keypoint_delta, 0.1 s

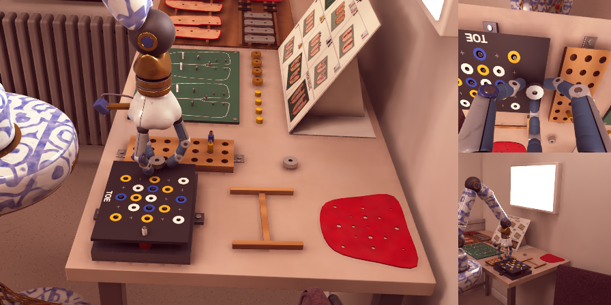R -105 637 859, 0 100 0, 44 0 90, 35, tips 0 -26 147, 22 13 146, -22 12 147. Base. Camera 702, 3 58 81, 100 -4 0

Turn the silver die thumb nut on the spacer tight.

R500500500527500499473500501t500500500i500500500m500500500 B500500500
